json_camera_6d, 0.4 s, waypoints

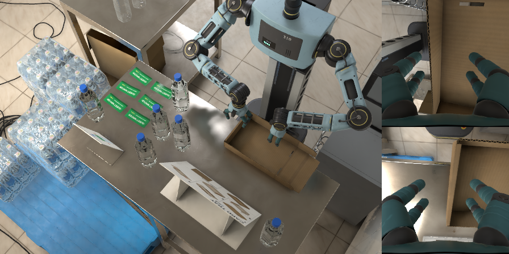R 218 -42 1996, 5 47 88, 83 46 -30, 70, tips 19 -40 131, 19 47 131, -19 46 131, -19 -39 131. L 410 35 1984, 15 33 93, -55 81 -20, 75, tips 19 45 131, 19 -46 131, -19 -46 132, -19 46 132. Base. Camera 1840, -5 -47 -88
{"right": {"position": [0.218, -0.042, 1.996], "rotation": [0.549, -0.752, 0.365, 0.834, 0.464, -0.297], "gripper": 0.070, "thumb": [0.019, -0.040, 0.131], "index": [0.019, 0.047, 0.131], "middle": [-0.019, 0.046, 0.131], "ring": [-0.019, -0.039, 0.131]}, "left": {"position": [0.410, 0.035, 1.984], "rotation": [0.822, 0.481, -0.304, -0.549, 0.812, -0.199], "gripper": 0.075, "thumb": [0.019, 0.045, 0.131], "index": [0.019, -0.046, 0.131], "middle": [-0.019, -0.046, 0.132], "ring": [-0.019, 0.046, 0.132]}, "base": [0.000, 0.000, 0.000]}

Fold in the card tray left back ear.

{"right": {"position": [0.247, -0.012, 1.968], "rotation": [-0.087, -0.879, 0.468, 0.995, -0.099, -0.001], "gripper": 0.064, "thumb": [0.019, -0.041, 0.131], "index": [0.019, 0.040, 0.131], "middle": [-0.019, 0.041, 0.130], "ring": [-0.019, -0.040, 0.131]}, "left": {"position": [0.417, 0.033, 1.916], "rotation": [0.581, 0.736, -0.348, -0.797, 0.600, -0.063], "gripper": 0.076, "thumb": [0.019, 0.046, 0.131], "index": [0.019, -0.046, 0.132], "middle": [-0.019, -0.046, 0.131], "ring": [-0.019, 0.047, 0.131]}, "base": [0.000, 0.000, 0.000]}
